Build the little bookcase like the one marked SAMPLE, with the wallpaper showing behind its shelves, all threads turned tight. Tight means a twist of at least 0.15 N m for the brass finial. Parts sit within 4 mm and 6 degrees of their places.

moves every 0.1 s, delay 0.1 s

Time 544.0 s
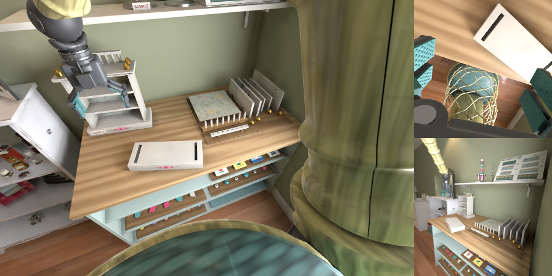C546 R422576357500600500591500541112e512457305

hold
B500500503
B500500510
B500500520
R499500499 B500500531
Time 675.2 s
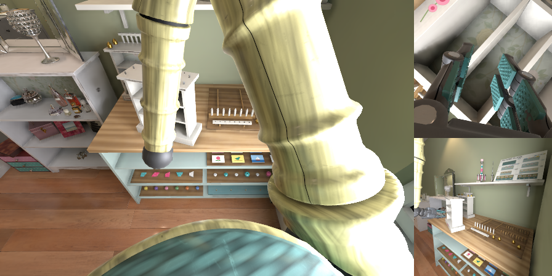C546 R457614379485537592457414527035e497477331

R534520488484496479500
R537519489485497480500
R540518492485497480500
R544517494484498479500
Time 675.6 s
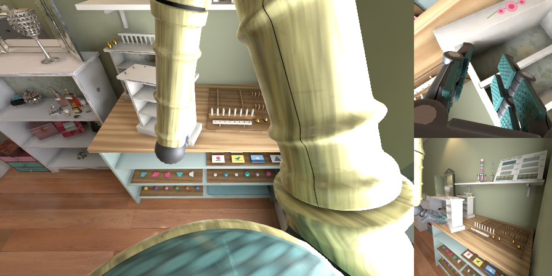C546 R472623374495560580432439541035e503472327

R548515497485500479500
R551512501486501480500
R552509505486503482500
R554506510486505484500
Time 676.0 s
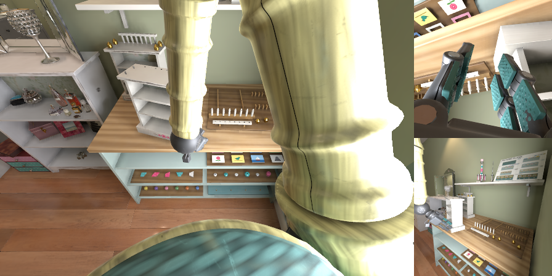C546 R494629373515575565418472550035e503468320

R553503514488506487500
R552501518489507489500e496502501
R551499521490508492500e513501513
R550497524491509495500e521500517
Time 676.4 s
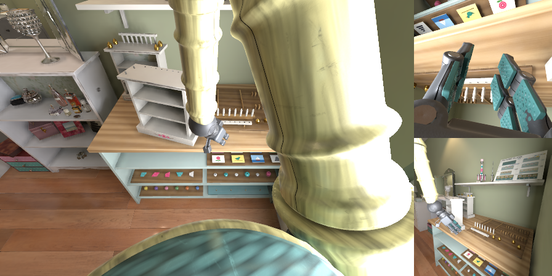C546 R517630379533581548420497560035e500467317

R548495526492510498500e534499521
R546493529492511500500e546498523
R545493532492512503500e554498522
R544493534492512506500e564499521
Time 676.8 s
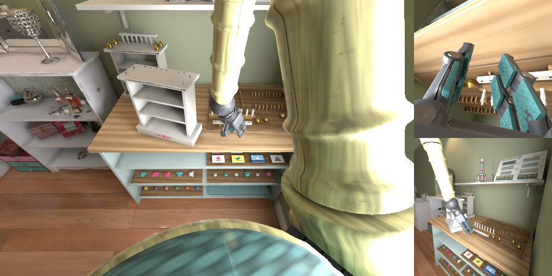C546 R537628391540586532430506571035e515467326

R541492534493512509500e573501519
R539492535493512511500e578505517
R537494537493512514500e579511515
R535496539493511516500e577518515
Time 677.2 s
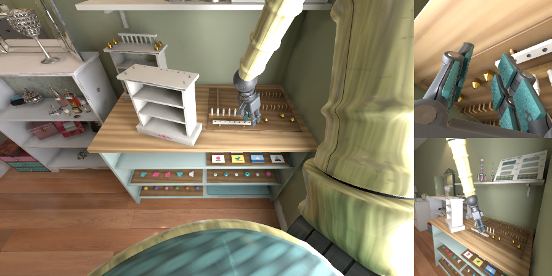C546 R555625406530594515443505582035e547468334

R531501538493510516500e573525515
R525508534494509516500e571532516
R518513525496507513500e560532514
R510515513497504509500e541525510
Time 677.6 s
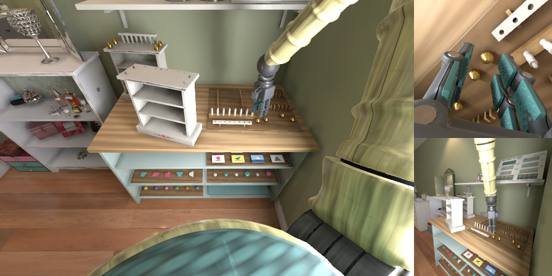C546 R567626420510599503454502589035e580478341

R503511505499502505500
R499504501500501502500
hold
R498498499
